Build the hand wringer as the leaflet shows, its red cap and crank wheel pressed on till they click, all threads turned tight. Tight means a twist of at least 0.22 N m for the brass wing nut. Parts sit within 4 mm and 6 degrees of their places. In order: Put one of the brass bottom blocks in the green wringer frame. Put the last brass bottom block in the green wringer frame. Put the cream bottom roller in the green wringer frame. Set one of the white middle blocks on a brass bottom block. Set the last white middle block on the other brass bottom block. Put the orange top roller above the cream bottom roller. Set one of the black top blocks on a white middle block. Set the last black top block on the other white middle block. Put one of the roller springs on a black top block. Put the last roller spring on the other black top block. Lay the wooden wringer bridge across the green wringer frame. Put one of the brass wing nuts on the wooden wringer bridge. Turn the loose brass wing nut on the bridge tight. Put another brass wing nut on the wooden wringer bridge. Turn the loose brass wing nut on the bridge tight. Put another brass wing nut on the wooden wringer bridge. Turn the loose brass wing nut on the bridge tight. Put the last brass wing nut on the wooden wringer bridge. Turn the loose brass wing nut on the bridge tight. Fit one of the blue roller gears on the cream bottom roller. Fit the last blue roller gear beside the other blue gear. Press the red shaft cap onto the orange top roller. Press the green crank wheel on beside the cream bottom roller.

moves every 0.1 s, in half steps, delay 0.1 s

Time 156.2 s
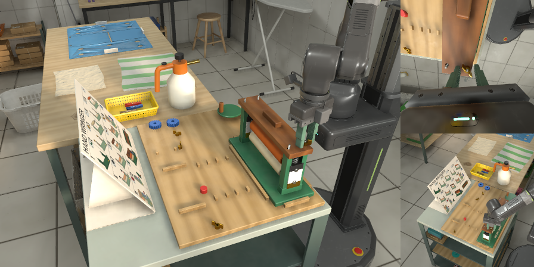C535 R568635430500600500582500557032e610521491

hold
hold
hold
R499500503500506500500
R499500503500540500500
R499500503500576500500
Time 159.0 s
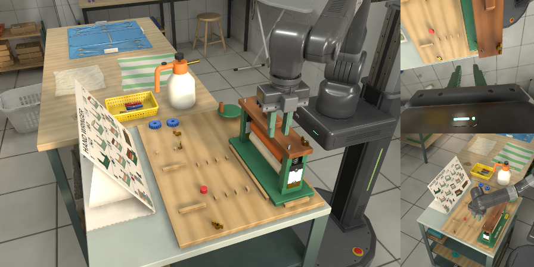C535 R543618417500600500596500526027e600526482

R437550467498462501503
R447572473498462501500
R451582475498462501500
R454584476500462500500
R454586476500464500500
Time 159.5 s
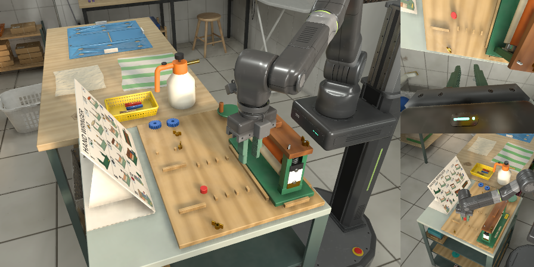C535 R526632408500600500581500559030e587539469

R454586476498464501500
R455586478498462501500
R455586478498462501500
R459584478498466501500
R467580483498472501500
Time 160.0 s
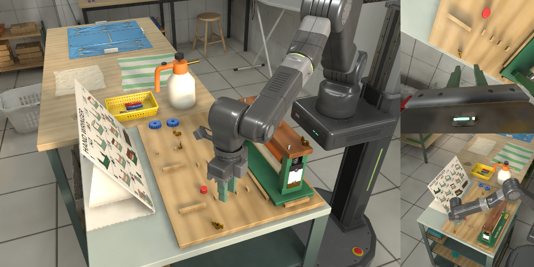C535 R513656401500600500555500583030e574556457

R478568490500482500500
R491552496500492500500
R500532500
R502512503
hold
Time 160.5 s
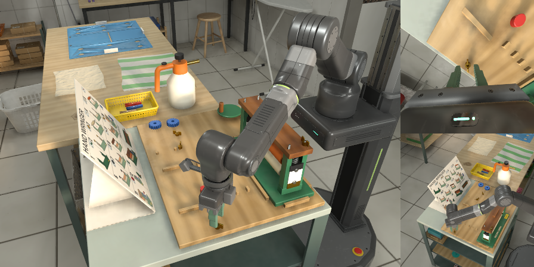C535 R507673398501600500542500591030e568569451

hold
hold
R503502501501504502500
R504508502501508502500
R504514502500508500500
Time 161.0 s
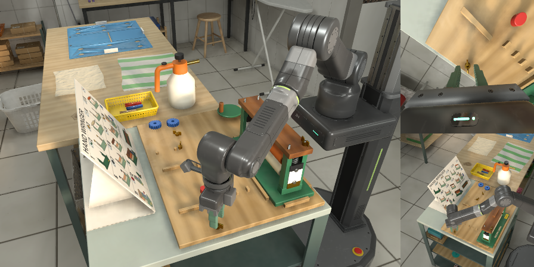C535 R508674398500600500544500590030e568569451

R501518502
R501520502
R502518503
R502510503
hold
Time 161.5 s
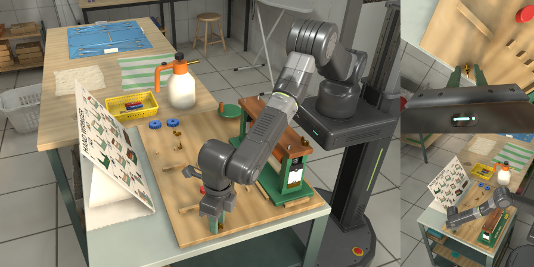C535 R508679398500600500547500588030e567572450

hold
R501498502498500501470
hold
hold
hold
hold
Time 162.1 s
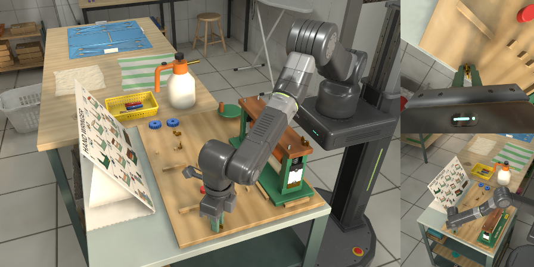C535 R508680398500600500547501589014e567572450

hold
R501484502
R502460503
R510434508500502500500
R523416516500506500500
R536406523500508500500
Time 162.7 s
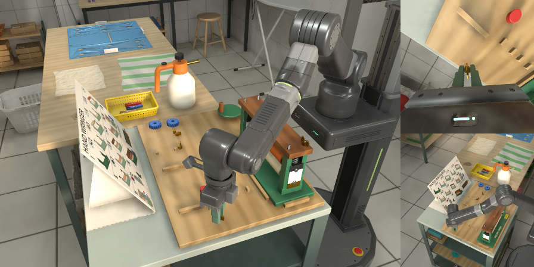C535 R509670399500600500548501588014e569567452

R544404528500508500500
R545404529502508499500
R546404531502510499500
R546406531500510500500
R550408533500510500500
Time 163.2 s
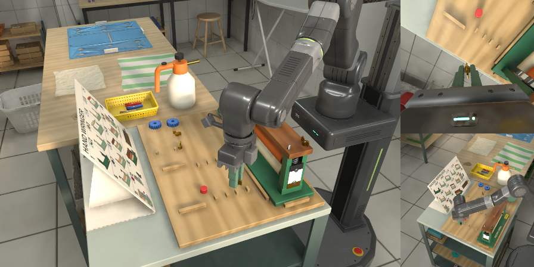C535 R521645406499600500555501584014e580547463

R557416538502510499500
R568428546502510499500
R579448551500510500500
R586468556500510500500
R587486558500510500500
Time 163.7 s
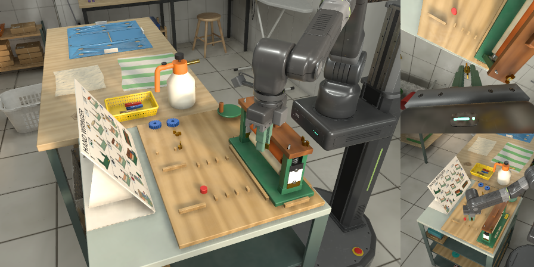C535 R539626417499600500563501578014e595530478

R586494556500510500500
R568504546499508498500
R542516529
R517518513502502499500
R505508504
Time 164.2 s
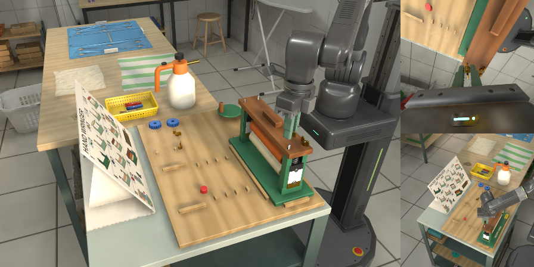C535 R556627428499600499568501574014e606522490

hold
hold
R500506500
R500514496499500498500
R501518495
R501516497
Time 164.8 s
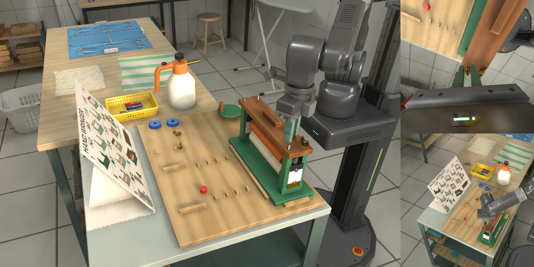C535 R556630427500600500568500573014e606522489

R500516500
R501514502
R501514502
R501512502
R499508503
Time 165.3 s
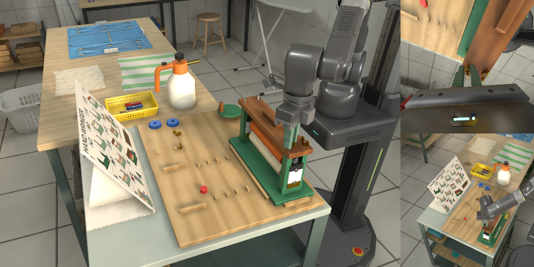C535 R556634426500600500568500573014e605523486

hold
R501502502500508500500
R501502502500516500500
R501502502500524500500
R501502502500530500500
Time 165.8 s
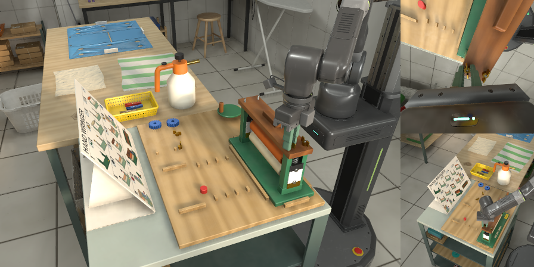C535 R556635426500600500572500569014e604524486

R501502502500534500500
R501502502500536500500
R501502502500534500500
R501502502500530500500
R499502503500524500500
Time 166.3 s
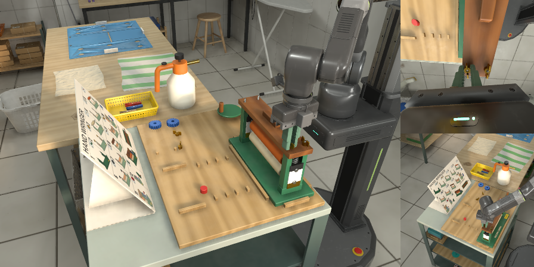C535 R556635426500600500589500545014e604524486

R499502503500516500500
R501502502500508500500
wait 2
R501502502500500500510
R499502503500500500508
hold
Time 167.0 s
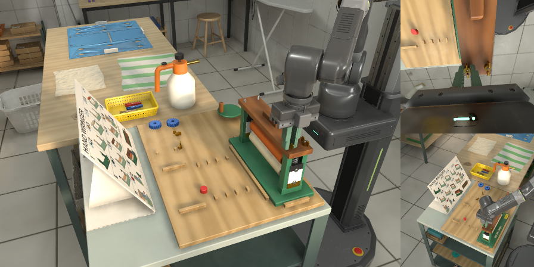C535 R556635426500600500594500533014e604524486

hold
hold
R501498502
R501490502
R501474502
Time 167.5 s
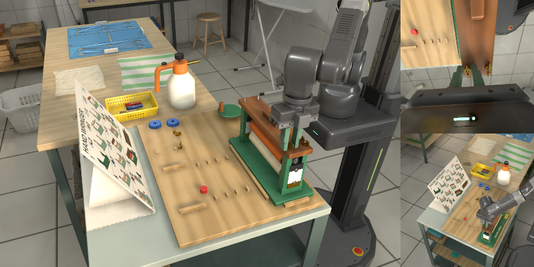C535 R556635426500600500594500533022e604524485

R499468503
R498472504
R490482499
R478492494
R478500494
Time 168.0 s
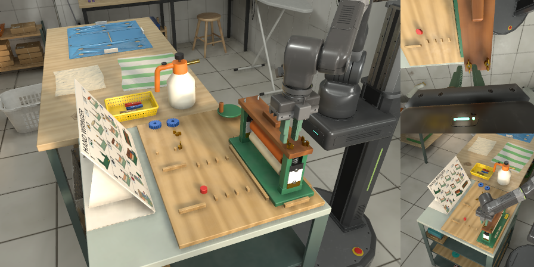C535 R555629426500600500594500533022e605523488

hold
R498498501
R499498503498500501478
hold
R502500503500500500500
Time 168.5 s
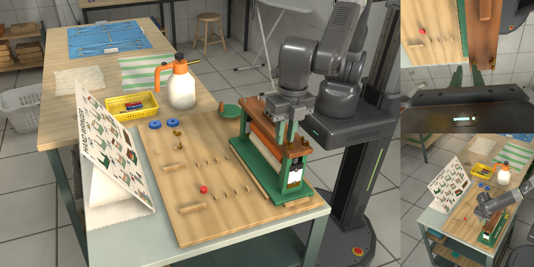C535 R552629425500600500594500533022e604524486

hold
hold
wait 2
R499508503
R499518505
R495516519
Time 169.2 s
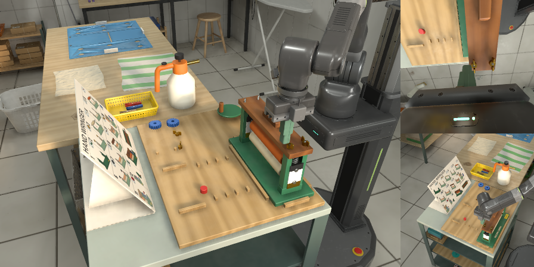C535 R552630425500600500594500533000e603524486

R495506531
R508500530
R528498521
R540498516
R540498513
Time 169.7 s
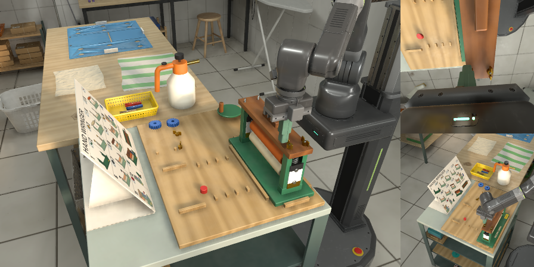C535 R554633430500600500594500533000e604522489

R532498495
R520500474
R515500463
R513500462
R493498472
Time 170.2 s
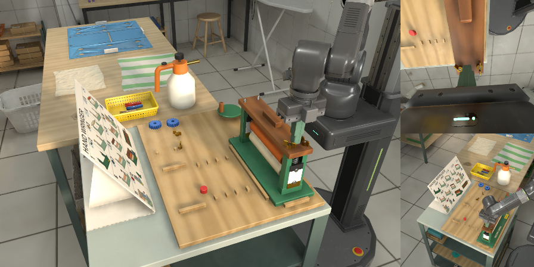C535 R561633427500600500594500533000e607522488

R472498484
R461498488
R459498489
R468500509
R480498530
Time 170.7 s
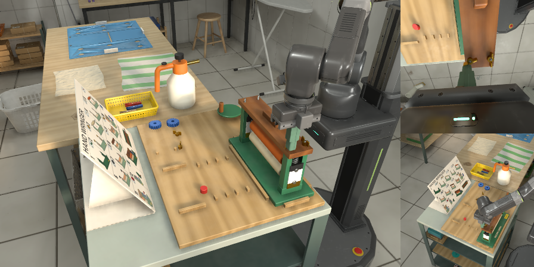C535 R555633421500600500594500533000e604525483

R488498542
R490498543
R509498534
R528498521
R540498516
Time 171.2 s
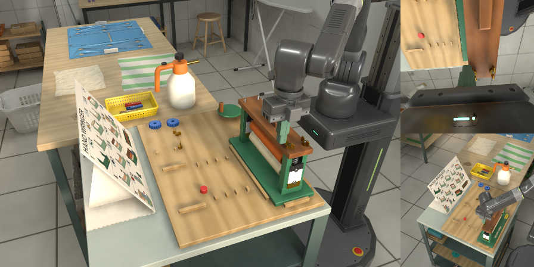C535 R552633430500600500594500533000e603523488

R540498513
R532498495
R523500475
R515500463
R513500462
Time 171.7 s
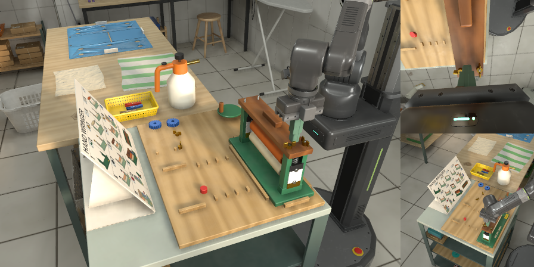C535 R560633429500600500594500533000e607522489

R493498472
R472498484
R461498488
R460498491
R468500509
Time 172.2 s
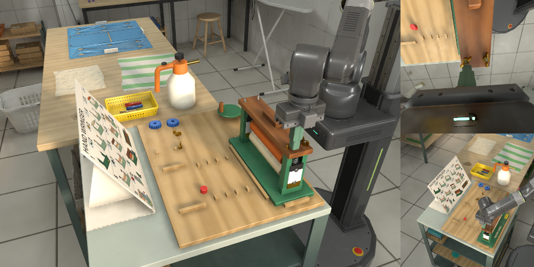C535 R557633422500600500594500533000e605524484

R480498530
R486498543
R490498543
R508498533
R527498519
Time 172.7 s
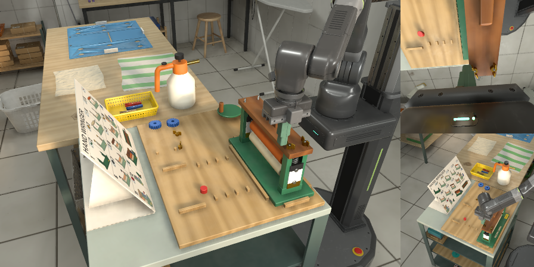C535 R551633428500600500594500533000e603523487

R525498511
hold
hold
hold
R517500509
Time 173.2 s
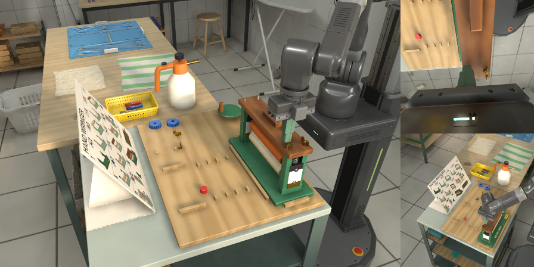C535 R555633431500600500594500533000e605522489

R531500510
R531498493
R523498475
R514498464
R511498463
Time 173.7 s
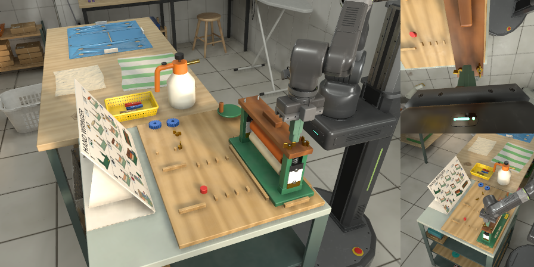C535 R560633429500600500594500533000e607522489

R494498471
R474500483
R461498488
R460498491
R468500509
